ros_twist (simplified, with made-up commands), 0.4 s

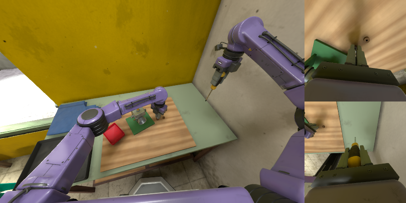R 528 -360 328, 0 0 -100, 31 -95 0, 30. L 530 -74 46, 0 0 -100, -63 -77 0, 8. Base. Camera 129 -6 639, 67 -4 -74, -7 -100 0

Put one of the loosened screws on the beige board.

right_twist: {linear: {x: 0.000, y: 0.000, z: 0.000}, angular: {x: 0.00, y: 0.00, z: 0.00}}
right_gripper: {position: 0.000}
left_twist: {linear: {x: 0.001, y: -0.001, z: -0.018}, angular: {x: 0.00, y: 0.00, z: 0.00}}
left_gripper: {position: 0.000}
cmd_vel: {linear: {x: 0.000, y: 0.000}, angular: {z: 0.000}}
